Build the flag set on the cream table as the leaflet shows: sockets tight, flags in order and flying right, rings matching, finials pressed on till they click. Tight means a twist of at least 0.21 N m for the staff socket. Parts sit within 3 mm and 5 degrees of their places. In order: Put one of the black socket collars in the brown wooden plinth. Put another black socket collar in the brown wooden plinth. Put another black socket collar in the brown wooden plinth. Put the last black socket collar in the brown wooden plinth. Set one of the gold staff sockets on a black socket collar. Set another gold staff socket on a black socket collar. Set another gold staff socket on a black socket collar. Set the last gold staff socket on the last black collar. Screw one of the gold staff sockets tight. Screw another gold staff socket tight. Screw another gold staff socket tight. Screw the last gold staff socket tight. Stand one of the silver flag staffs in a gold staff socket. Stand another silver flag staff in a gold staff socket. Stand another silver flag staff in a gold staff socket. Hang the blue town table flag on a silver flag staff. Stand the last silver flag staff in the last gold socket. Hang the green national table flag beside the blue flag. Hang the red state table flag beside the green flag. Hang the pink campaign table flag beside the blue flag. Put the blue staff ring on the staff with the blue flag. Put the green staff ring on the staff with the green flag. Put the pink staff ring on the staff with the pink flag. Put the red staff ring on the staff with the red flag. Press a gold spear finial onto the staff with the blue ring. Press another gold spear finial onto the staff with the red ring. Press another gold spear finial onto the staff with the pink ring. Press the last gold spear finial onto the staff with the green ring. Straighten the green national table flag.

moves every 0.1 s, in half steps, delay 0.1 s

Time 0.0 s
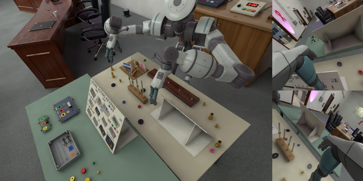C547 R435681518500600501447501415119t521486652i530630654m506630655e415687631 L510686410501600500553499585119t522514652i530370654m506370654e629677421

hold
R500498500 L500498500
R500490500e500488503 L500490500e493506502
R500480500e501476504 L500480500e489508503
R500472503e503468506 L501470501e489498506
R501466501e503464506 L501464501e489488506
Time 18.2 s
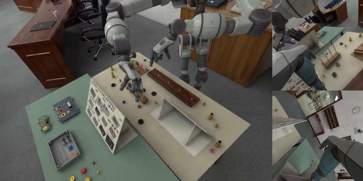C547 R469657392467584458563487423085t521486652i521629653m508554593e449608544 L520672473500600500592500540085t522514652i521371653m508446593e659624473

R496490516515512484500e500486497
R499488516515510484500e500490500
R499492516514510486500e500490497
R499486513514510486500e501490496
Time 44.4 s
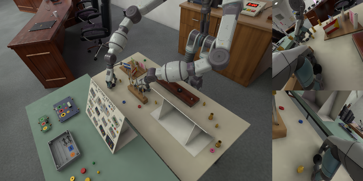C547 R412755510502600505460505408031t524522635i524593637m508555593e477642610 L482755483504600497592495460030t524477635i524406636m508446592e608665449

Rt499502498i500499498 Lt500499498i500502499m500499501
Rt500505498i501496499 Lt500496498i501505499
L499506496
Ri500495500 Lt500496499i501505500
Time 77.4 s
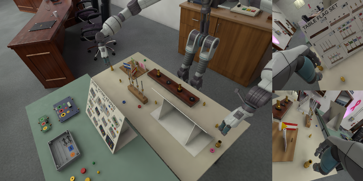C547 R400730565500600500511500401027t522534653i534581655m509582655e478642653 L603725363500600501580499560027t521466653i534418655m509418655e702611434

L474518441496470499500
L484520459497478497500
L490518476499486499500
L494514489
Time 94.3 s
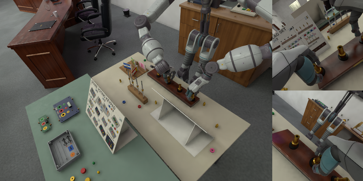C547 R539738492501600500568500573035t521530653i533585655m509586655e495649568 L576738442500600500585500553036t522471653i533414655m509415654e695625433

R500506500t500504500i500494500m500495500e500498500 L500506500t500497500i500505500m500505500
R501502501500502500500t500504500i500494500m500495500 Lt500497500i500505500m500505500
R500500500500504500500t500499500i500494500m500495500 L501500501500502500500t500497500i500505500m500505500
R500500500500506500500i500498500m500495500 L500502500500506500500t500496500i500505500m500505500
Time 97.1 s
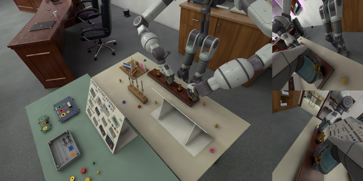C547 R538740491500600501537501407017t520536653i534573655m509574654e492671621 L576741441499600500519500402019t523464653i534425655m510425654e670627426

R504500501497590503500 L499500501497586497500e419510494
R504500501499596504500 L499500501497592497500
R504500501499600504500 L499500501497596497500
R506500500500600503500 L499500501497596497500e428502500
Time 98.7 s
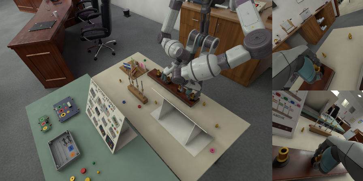C547 R538741492500600500402500481017t522537653i534574655m509575655e542708608 L576741441500600500400500492019t523464653i534425655m509425655e638627424

R501500499501474499500i500501500m500501500e466488517 L499500501500476500500
R501500499501460499500t500499500i500501500m500501500 L499502499500462500500t500500499i500499500m500499500
R501500499500444500500i500501500m500501500 L500502497500448500500t500501500i500499500m500498500
R500502500500428500500t500495500i500505500m500505500e422464555 L501500499500432500500t500505500i500495500m500495500
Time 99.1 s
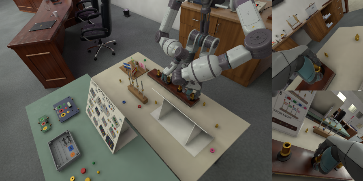C547 R538740491500600500407500463021t522535653i534576655m509577655e536706612 L576741441500600500403500475022t523466653i534423655m509423655e639627424

R500500500501414499500t500491500i500510500m500510499 L500500500501418501500t499507500i500490499m500488499
R499500501500406497500i499510500m500512499e395436557 L500500497501410501500t499506500i500490499m500487499e551502499
R499502501499402496500t500496500i499506499m500506499 L501502499501408501500t499503500m500494500
R497500503500402494500t500501500m500501500 L500500497501406501500t499500500
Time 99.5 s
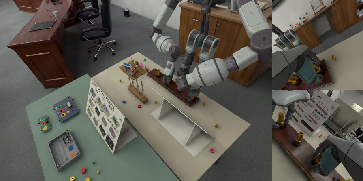C547 R538741491498600501444500417038t521527653i534585655m509587655e518696622 L576741441501600499432500427039t522472653i534414654m509412654e647629424

R497498503500402494500e397404509 L501500499501406501500i499500500e575492503
R497498500500406494500m500499500 L503498497503410503500t500499500m500501500
R494498500500414494500 L501498499503418503500
R497500500501420496500 L501500499503424503500
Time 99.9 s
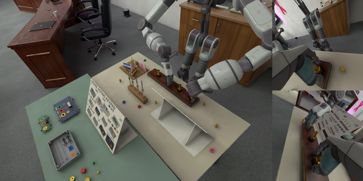C547 R538741492498600500512501401039t521528653i533587654m509589654e497677624 L575741441501600499493499400040t521472653i533412654m509412655e661628425

R497500500501424496500 L501500499500428503500e567482506
R496498499501426496500 L503500500500430503500
R497498500501426496500e475448437 L501498499500430503500
R499498499503424497500 L503498500500428503500
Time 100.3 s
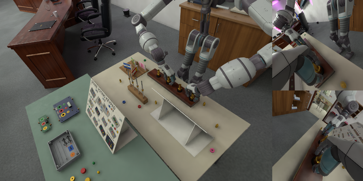C547 R538741492499600499563500422039t521528653i533587654m509588654e486662615 L575741441502600500545499411040t521472653i533412654m509412655e675625426

R500498497503424497500 L503498500500428503500
R501500499503434497500 L504502501500438503500
R500498497501448499500 L500500500500450503500e525474502
R499498499503456500500e508488449 L499498501500458503500
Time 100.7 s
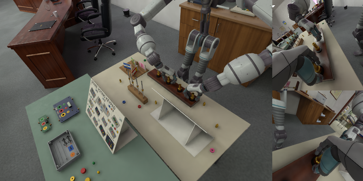C547 R538741492500600499593500464039t521528653i533587654m509588654e485658602 L576741441502600500583499444040t521472653i533412654m509412655e685621428

R500502500503458500500 L499498501499462501500
R500498497503458500500t500502500i500499500m500498500 L501500501499462501500t500498500m500503500
R501500499503460500500t500505500i500496500m500495500 L503502503500464503500t500495500i500503501m500505500
R500498500501464501500i500496500 L500500503500466503500m500505500e520506508
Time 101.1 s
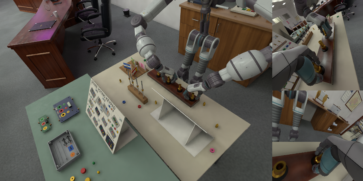C547 R538741491501600499600499495038t522529653i533587654m509588654e487656593 L576741441501600500596499471039t521472653i533412654m509413655e688617429

R500500500501466501500t500505500i500496500m500495500 L500498503500468500500t500496500i500504500m500506500
R500500500501466501500t500504500i500496500m500495500 L501500501500468500500t500496500i500506500m500505500e526520514
R500500500501466501500t500504500i500496500m500495500 L500500500500466500500t500496500i500506500m500506500
R500500500501462501500t500504500i500495500m500495500e512484456 L503502500500462500500t500496500i500506500m500506500
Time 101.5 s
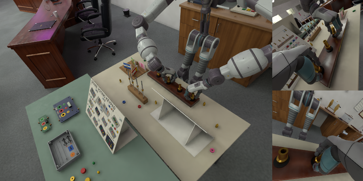C547 R538740491501600499598500521026t522535653i533582654m509581654e490655585 L576741441501600501600499495027t522466653i533417655m509420655e692619431

R501500499503454500500t500504500i500495500m500495500 L500500500499458501500t500496500i500506500m500506500
R500498497501450501500t499499500i500495500m500499500 L500500500499454501500t500501500i500506500m500501500
R501500499501450501500t499502499i500499500m500498499 L500500500500450500500t500497499i500502499m500503498
R500500500501448501500t500508498i500499499m500497498 L500500500500450500500t501492498i500502498m500505497
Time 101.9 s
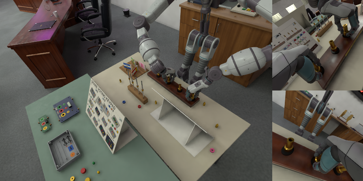C547 R538740491501600499586500551020t522536654i534577655m509577655e493652576 L576741441500600501597500525021t521465654i534424656m509423656e696623433

R497500500501448501500t501513497i499497498m500495498e518478450 L501502499497450500500t501487497i499504498m500508497
R500498500501466501500t501513496i499496498 L501500501497466500500t501487497
R500498500501492501500t500512497 L500500500499492499500m499507497
R500498503501522501500t499509497i500496499 L500500500499520499500t501489497
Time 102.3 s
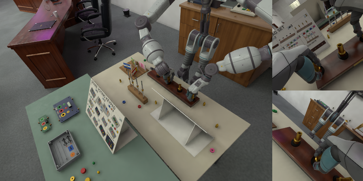C547 R538741491501600499565500576019t523538653i533577654m509577654e496649567 L576741441499600500584500554019t521463653i534424654m510424655e696628434

R500498503501544501500t499508498i500497499m500496498 L500500500500542500500t501491498i500503499m499506498
R501498501500552500500t500508498 L500500500500550500500t500490498
R500498500499550499500t502510498 L500500500500548500500t500489497i499504499m500506498
R500498500497546500500t502512497i499497499m499495498e479508544 L500500500500544500500t500488497i499505499
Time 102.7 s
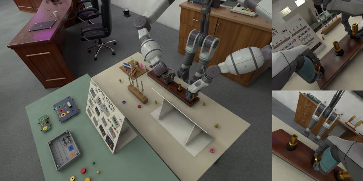C547 R538741491500600501582500558019t521537653i534576654m509577654e494651573 L576741441500600500594500533019t522463653i534424654m509424655e696625434

R501498501499546501500t502512497m499494498 L500500500501544501500m500507497
R501498501499544499500i499496499 L500500500501542501500
R501498501499540499500 L500500500500538500500
R501498501499538499500 L500500500501536499500
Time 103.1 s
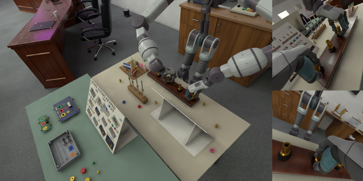C547 R538741491500600500596500528018t521538653i534577654m508577654e491654582 L576741441500600500600500502019t522463653i534424655m509424655e694621432

R503498500499536499500e488504538 L500500500501534499500
R503498500499536499500 L500500500500534500500
R503498500497536500500 L500500500500534500500
R503500500497542500500t502510498m500496499 L500500500500538500500
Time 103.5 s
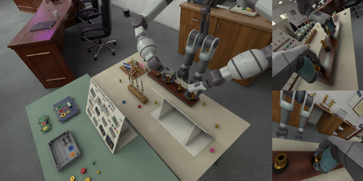C547 R538741491500600500600500502018t521538653i534576654m508576654e488655589 L576741441500600500597500476019t522463653i534424655m509424655e691618430

R503498500500548500500t502509498i499497500m500497499 L499500499500546500500e484522499
R501498501499554499500t502510497 L500500500500552500500t499490497m500506497
R501500499497558500500t502512497i499496499m500496499e485502555 L500500500501556499500t499488496e477532498
R503500500497568500500 L500500500500564497500
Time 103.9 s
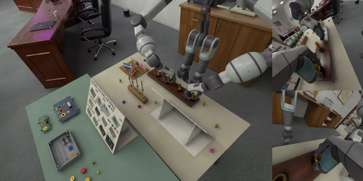C547 R538741491500600501595500469018t522538653i533576654m508576654e486657600 L576741441500600500585500447019t522463653i534424655m509424655e687621430

R503500500497576500500e507538576 L500500500499574499500t499488497
R503500500497580500500e534576586 L500500500499578499500
R503500500497580500500e542576577 L500500500499576499500
R501500499497578500500 L500500500500574497500
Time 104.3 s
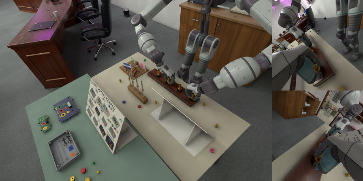C547 R538741492500600501566501425018t522538653i533576654m508575654e487664614 L576741441499600500547500412019t521463653i534424655m509424655e679628428

R501500499497580503500 L500500500500576497500
R501500499497582503500 L500500500497580497500e425514491
R501500499497588503500 L500500500497584497500
R503500497500594503500 L500500500497590497500
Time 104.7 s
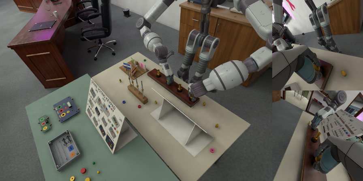C547 R538741492501600501514501401018t522537653i533576654m508575654e497678625 L576741441499600501494501400019t521463653i534425655m510424655e665632427

R503500497500598503500 L500500500497596497500e422506497
R503498497499600504500 L500500500497596497500
R503498497500602506500 L500500500494596497500
R503498497501602504500 L501500501494596497500e448496499
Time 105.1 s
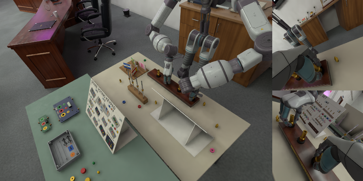C547 R538741492502600500447501415018t521537653i533576654m508576654e519697625 L576741441499600501433500426019t521464653i534425655m510424654e651633426

R503498497501590504500e587540428 L501500501496586499500e452482495
R501498499501570504500 L499500501497568497500
R501498499501544504500e537512453 L499500501497544497500
R501496499503520503500
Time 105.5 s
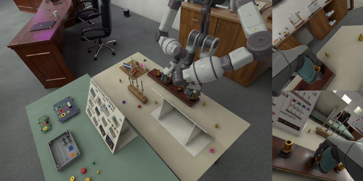C547 R538741492501600499407501464018t521538653i533576654m508576654e538707613 L576741441499600501402500478019t522464653i534425655m510424654e642631425

R501498499503506503500
hold
Lt500488497
R499496499500496500500t501505499i500498500m500498499 Lt500494498i500502499m500503499
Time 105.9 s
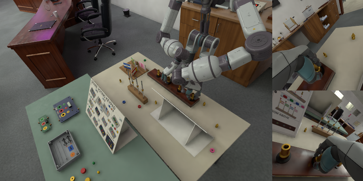C547 R538741492500600500404500473018t521538653i533576654m508577655e540707610 L576741441500600501401500486019t522464653i534424655m510424654e641631425

R499496499500494500500t500499500i500501500m500499500 L501500501499496501500t499500500i500499500m500499500
R500498500500486500500m500501500 L500500500499486501500t500501500
R501498499500476500500 L500500500499474499500m500499500
R500500500501460499500t500500499i500501500m500502500 L500502500499460499500t500501500i500499500m500499500
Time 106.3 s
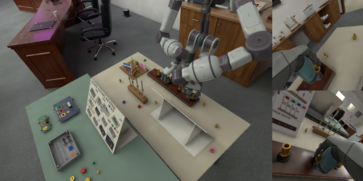C547 R538741491500600500405500468021t521536654i533577654m508577655e539707611 L576741441500600500402500482022t522465653i534423655m510423655e642631425

R499500499501446499500t500499500i500502500e437472542 L500502500500446500500t500501500i500498500m500499500e517502500
R499500501500430500500t500495500i500505500m500506500 L500500497501430501500t500505500i500494500m500494500
R499500501499416499500t500491500i500509500m500509499e406446557 L500498497501416501500t500509500i500490500m500489500
R500502503500408497500t500491499 L501500499500410500500t500506500m500492500
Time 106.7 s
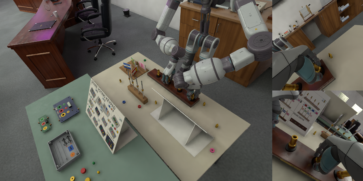C547 R538740491499600501424499435026t521534653i533580654m508581655e527701618 L575741441500600500416500446027t522467653i534420655m510420655e645632425

R497500503500406497500t500496500m501504500e396424538 L500500497501408501500t500502500e562496499
R499500501501406496500t500501500 L501500499501406501500t500499500
R496500501500406494500i500501500 L501500496501406501500m499500500
R497500500500410494500 L501498496500410503500e581484506
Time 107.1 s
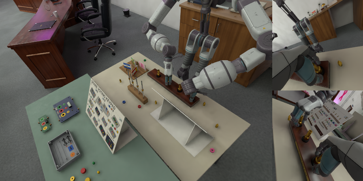C547 R538741491498600501482501402040t521527653i533587654m509588654e506687625 L575741442501600499467500405040t522473653i534412655m510413655e657632426

R497500503500418494500 L503498497501416504500
R497498500501422496500 L503498497501420504500
R497500500501424496500 L504502499501424501500
R497498500501424496500e458430437 L501498499500424503500e565474508
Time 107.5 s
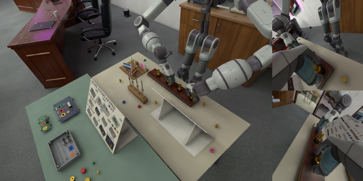C547 R538741492498600500542501409039t521528653i533588654m509588655e490668620 L575741441501600500529499404040t522472653i534412655m509412655e672629427

R497498500501424496500 L501498499500424503500
R499498499503424497500 L501498499500424503500
R500500500503428497500 L503500500500428503500e545468508
R501498499503442497500 L501498501499442504500
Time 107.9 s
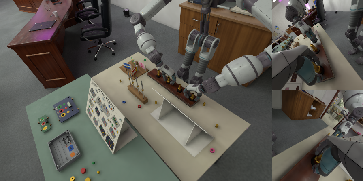C547 R538741492499600499583500445039t521528653i533588654m509588655e485658607 L576741441502600500575499434039t522472653i534412655m509412655e684624429

R500500500504454499500 L500498500499456504500
R500502500503460500500 L501500501500462503500
R499500499503462500500e506490456 L499498501500464503500
R500498497503464500500t500503500i500498500m500497500 L500498503499464501500t500496500i500504500m500503500
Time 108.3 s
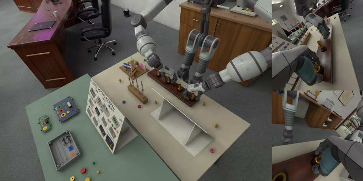C547 R538741492500600499598500479039t521528653i533588654m509588655e487657598 L576741441501600501594499466039t522472653i534412655m509412655e689619430

R500500500503464500500t500504500i500496500m500495500 L501500501499464501500t500494500i500506500m500505500e521506510
R501500501501464501500t500504500i500496500m500495500 L501500501500464500500m500505500
R500498500501464501500t500504500i500496500m500495500 L501500501500464500500t499495500i500506500m500505500
R500500500501464501500t500503500i500496500m500495500 L499500501499464501500t499495500i500506500m500505500
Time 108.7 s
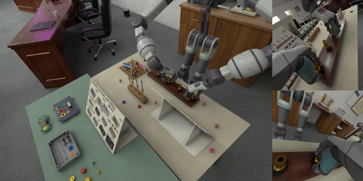C547 R538740491500600499600500506032t521532653i533584654m509584655e489656589 L576741441501600500600499492030t522467653i534417655m509417655e693620431

R500502500501462499500t500503500i500496500m500495500 L500500500500462500500t500495500i500506500m500505500
R500500500503456500500t500503500i500496500m500495500e512486450 L500500500500456500500t500500499i500506500m500505500
R500500497501450501500t500504500i500496500m500495500 L500500500499450501500t500498500i500502500m500501500
R500500497501446501500t500499500i500496500m500500499 L500500500499446501500t501493499i499502499m500502499
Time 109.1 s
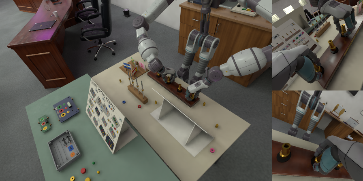C547 R538741492501600500594499534023t522535653i533579654m509578655e491654581 L576741441501600501598499520021t521464654i534424655m509422655e696623433

R500500500501446501500i500498500m500500499 L500500500499446501500t501489497i499503498m500504497e504538513
R500498500501450501500t500505499m500497499 L500500500500448500500t502487496i499506498m500506497
R499498499501470501500t500510498i500497499m500494499 L500500500499468499500m500505498
R499500499501496501500t501513497i499495498m499493498e501490490 L499498499499494499500
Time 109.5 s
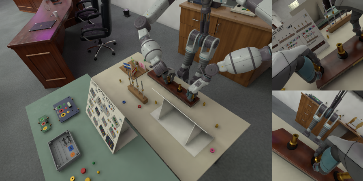C547 R538741491501600499574500567022t522535653i534577655m509577654e495651571 L576741441500600501583500556018t521462653i534424655m509423654e697630436

R500500500501524501500t500510498i499495498e492498517 L499498499499524499500t502488497
R500500500499546501500t500508498i499496499m500495498 L499498499499544499500
R501500501500554500500t500508498 L500498500500552500500
R500500500499552499500t501510498i499495499m500494498 L500498500500552500500
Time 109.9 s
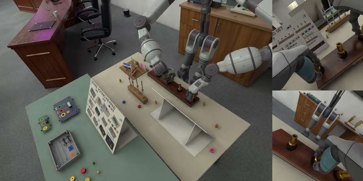C547 R538740491500600500582500557019t522537653i533577654m509576655e494651573 L576741441500600500589500546018t522462653i534424655m509424654e698629435

R500502500499550499500t501509498i499496499e481512551 L500498500501550501500
R500500503499550499500m499495498 L499498501501548501500
R500500500499548499500t500508498 L499498501501544501500
R500500500499542499500i500497499 L499498501500540500500
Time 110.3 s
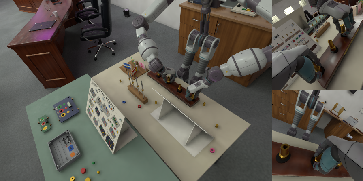C547 R538740491500600500597500523019t522537653i533577655m509576654e490654583 L576741441500600500599500511018t522462653i534424655m509424654e697624434

R501500501497538500500t500507498 L497498500500536500500t500490498m500503499
R501502501497538500500e488504541 L497498500501536499500t500489497
R500500500499538499500 L499498499501536499500t501488497i498506498m500504499
R500500500499540499500t501510498i499497499 L499498499500540500500
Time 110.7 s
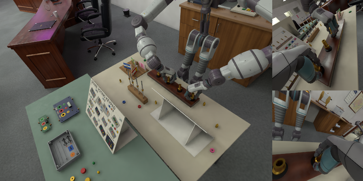C547 R538740491499600500600501494019t521536653i534576654m509575654e488656592 L576741441500600500599500483018t521462653i534424655m509424654e693621432

R500502500499544499500t501509498 L500498500500544500500
R500500500500548500500 L500498500501546499500e474506492
R500500500500548500500t501508498i500498499m500496499 L497498500501546499500
R500502500497554500500t501510498i500497499 L497498500500552500500
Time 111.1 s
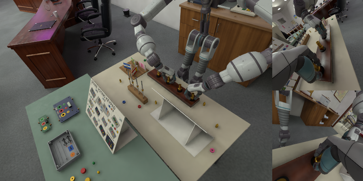C547 R538740491500600501593500462019t521536653i533577654m509575654e486657601 L576741441500600500589500454018t521462653i534424655m509424654e689622430

R501502501497566500500t500508498e504528565 L500498500499564499500
R503502503497574500500t500511497m500496498e529566579 L499498501500572497500
R501502501497576500500t500512497i499496499m500495498e544578576 L499500501500574497500
R500502500497576500500t501512497 L499498501500574497500
